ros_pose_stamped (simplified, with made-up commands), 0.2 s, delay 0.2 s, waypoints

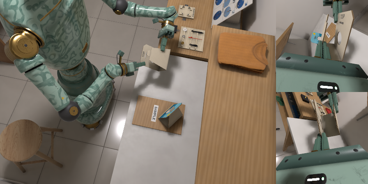R 461 46 934, 61 70 -37, 63 -15 76, 2. L 541 147 977, 10 -96 -28, -39 22 -90, 2. Base. Camera 626 -577 2029, -11 38 -92, 95 32 2
right_pose: {position: {x: 0.4611, y: 0.0461, z: 0.9340}, orientation: {x: 0.510, y: 0.651, z: 0.561, w: 0.033}}
right_gripper: {position: 0.0024}
left_pose: {position: {x: 0.5408, y: 0.1473, z: 0.9769}, orientation: {x: 0.189, y: -0.777, z: 0.596, w: 0.079}}
left_gripper: {position: 0.0021}
base: {forward: 0.0000, left: 0.0000, turn_left: 0.000}

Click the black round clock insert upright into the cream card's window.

right_pose: {position: {x: 0.4608, y: 0.0460, z: 0.9340}, orientation: {x: 0.506, y: 0.652, z: 0.564, w: 0.036}}
right_gripper: {position: 0.0031}
left_pose: {position: {x: 0.5405, y: 0.1482, z: 0.9744}, orientation: {x: 0.193, y: -0.784, z: 0.584, w: 0.083}}
left_gripper: {position: 0.0099}
